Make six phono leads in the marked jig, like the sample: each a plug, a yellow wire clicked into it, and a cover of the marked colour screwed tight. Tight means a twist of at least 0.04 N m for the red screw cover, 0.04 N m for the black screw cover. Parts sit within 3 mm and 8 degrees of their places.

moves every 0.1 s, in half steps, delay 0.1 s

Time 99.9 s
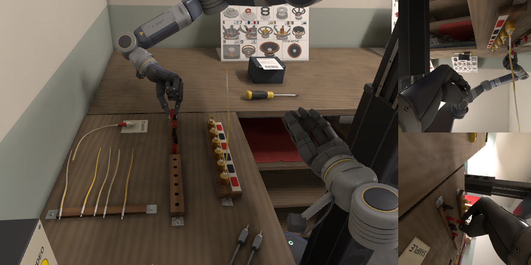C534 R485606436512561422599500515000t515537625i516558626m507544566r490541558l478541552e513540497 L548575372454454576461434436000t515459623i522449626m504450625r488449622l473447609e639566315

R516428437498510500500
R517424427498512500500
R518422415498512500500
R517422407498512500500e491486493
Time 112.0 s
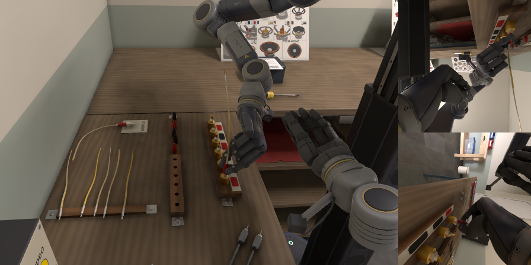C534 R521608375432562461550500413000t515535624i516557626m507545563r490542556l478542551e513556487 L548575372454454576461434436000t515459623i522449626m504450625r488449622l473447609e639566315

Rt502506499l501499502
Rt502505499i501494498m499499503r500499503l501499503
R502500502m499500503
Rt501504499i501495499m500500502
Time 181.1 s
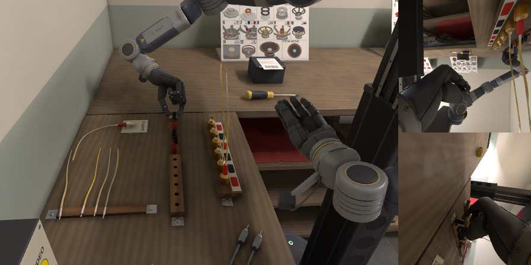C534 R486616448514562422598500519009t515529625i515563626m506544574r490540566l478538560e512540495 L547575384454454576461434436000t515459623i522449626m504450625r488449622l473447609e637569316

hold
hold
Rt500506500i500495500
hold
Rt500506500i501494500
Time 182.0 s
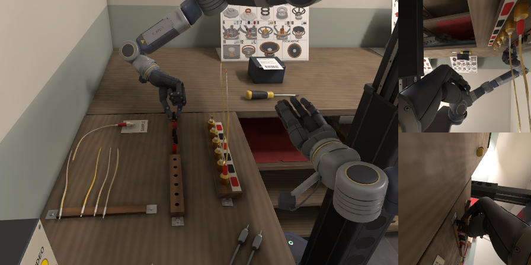C534 R486617448514562423598501519001t515535625i516558626m506544574r490540566l478538560e512540495 L547575384454454576461434436000t515459623i522449626m504450625r488449622l473447609e637569316

R502500500500500498500t501508498m500500497l501500497
Rm500500497r500500497l500500497
Rm500500497r500500497
R502494500i501493498m500500497r500500497l500500498
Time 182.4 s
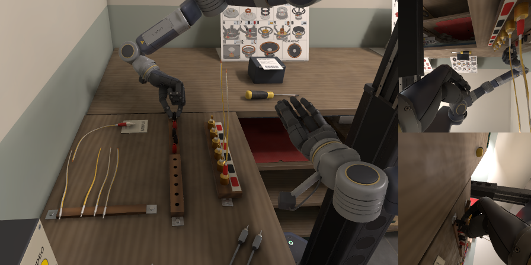C534 R486617448515561422598500519000t515536624i516557625m506544570r490540562l479539556e512541495 L547575384454454576461434436000t515459623i522449626m504450625r488449622l473447609e637569316

R502486500
R502480498m500500497r500501498l500501498
R502476498
R503468492500502500500
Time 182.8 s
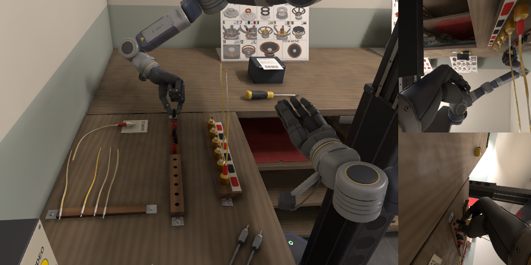C534 R486614448515561423598500519000t515536624i516557625m506544567r491541560l479540554e512539496 L547575384454454576461434436000t515459623i522449626m504450625r488449622l473447609e637569316

R505458479500506500500m500500499r499501499l500501499e506468515
R508448467500508500500
R508438455498510500500
R509430444498510500500
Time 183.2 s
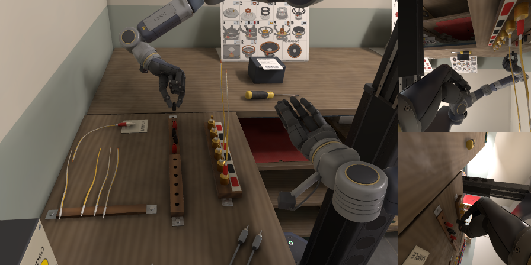C534 R487604443511562422599500514000t515536624i516557625m506544566r490542558l478541553e514532499 L547575384454454576461434436000t515459623i522449626m504450625r488449622l473447609e637569316

R510424434498510500500
R511422424498512500500
R511422414498512500500
R512422406498512500500e491460489
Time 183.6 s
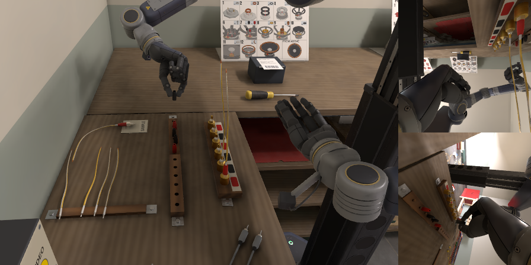C534 R488588427504561421600500505000t515536624i516557625m506544566r490542558l478541553e516524502 L547575384454454576461434436000t515459623i522449626m504450625r488449622l473447609e637569316

R516422399496514500500e490458487
R518420399496514500500
R522418401496512500500
R527414408496512500500
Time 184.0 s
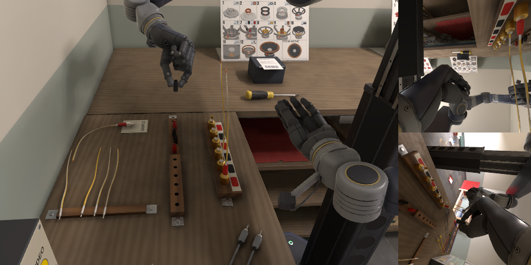C534 R491570405496560420600500496000t515536624i516557625m506544566r490542558l478541553e514515499 L547575384454454576461434436000t515459623i522449626m504450625r488449622l473447609e637569316

R532410419498514500500
R538408437498514500500e504486500
R545406456496512500500e510514515
R549416474496512500500e515518522
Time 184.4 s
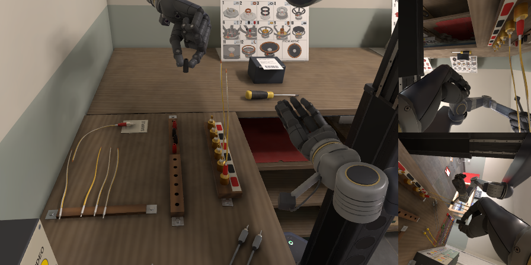C534 R498551389488559420599500486000t515536624i516557625m506544566r490542558l478541553e513507497 L547575384454454576461434436000t515459623i522449626m504450625r488449622l473447609e637569316

R558436483498510500500e515516522
R561464484498510498500e512514517
R556498483498510498500e512506515
R541514487498506500500e507504509
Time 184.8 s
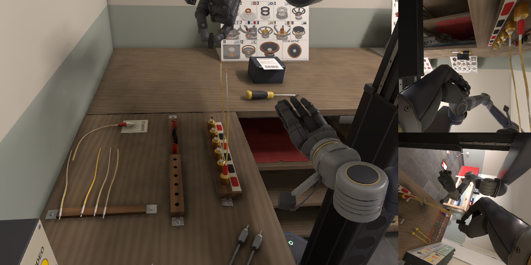C534 R510539385482558421597500478000t515536624i516557625m506544566r490542558l478541553e516510501 L547575384454454576461434436000t515459623i522449626m504450625r488449622l473447609e637569316

R520508496498502500500
hold
hold
R502500500
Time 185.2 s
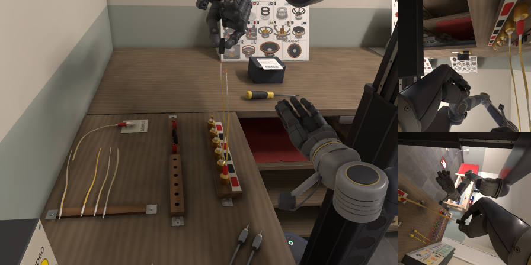C534 R514541384480558421597500476000t515536624i516557625m506544566r490542558l478541553e517510502 L547575384454454576461434436000t515459623i522449626m504450625r488449622l473447609e637569316

hold
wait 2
R502500502
R502502504
R502508504
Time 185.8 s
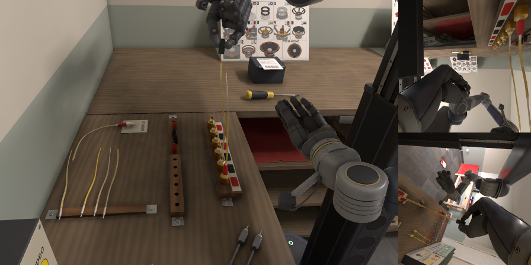C534 R514541384480557421597500476000t515536624i516557625m506544566r490542558l478541553e517510502 L547575384454454576461434436000t515459623i522449626m504450625r488449622l473447609e637569316

R502512502
R502512500
R502514500
R502516500
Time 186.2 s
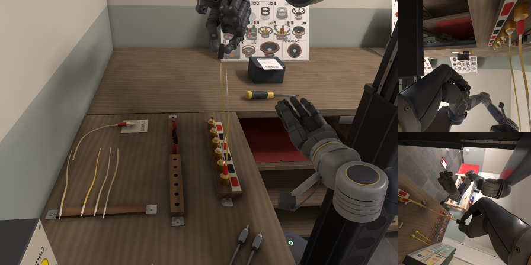C534 R514544384480557421597500476000t515536624i516557625m506544566r490542558l478541553e517512502 L547575384454454576461434436000t515459623i522449626m504450625r488449622l473447609e637569316

R504520500
R510524501
R517528504
R519534506
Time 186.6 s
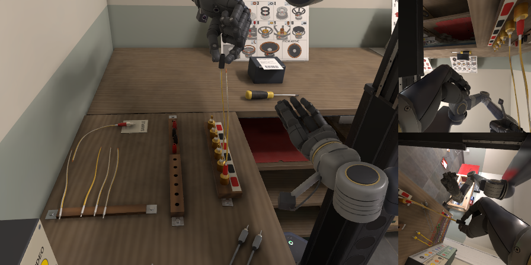C534 R515549384480557421597500476000t515536624i516557625m506544566r490542558l478541553e517514502 L547575384454454576461434436000t515459623i522449626m504450625r488449622l473447609e637569316

R519536506
R510522503
hold
hold
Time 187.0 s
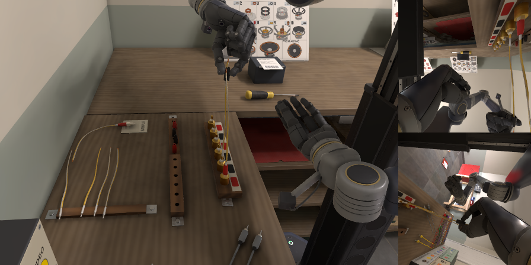C534 R517555385480557420597500476000t515536624i516557625m506544566r490542558l478541553e518517504 L547575384454454576461434436000t515459623i522449626m504450625r488449622l473447609e637569316

R504498500
hold
hold
R500514502500488500500t500508498i501492498
R499530504500476502500t501509497i502491497m500500499r500501499
